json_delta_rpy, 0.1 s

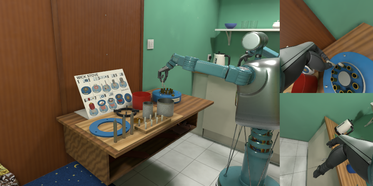R 424 -521 250, 0 0 -100, 88 -48 0, 96, tips 15 -12 123, 21 106 124, 4 106 125. L 713 265 161, 1 1 -100, -93 -36 -2, 0, tips 15 -36 124, 16 -58 126, 6 -44 71. Base. Camera -422 1443 538, 74 -61 -29, -63 -77 2

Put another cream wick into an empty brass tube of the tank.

{}
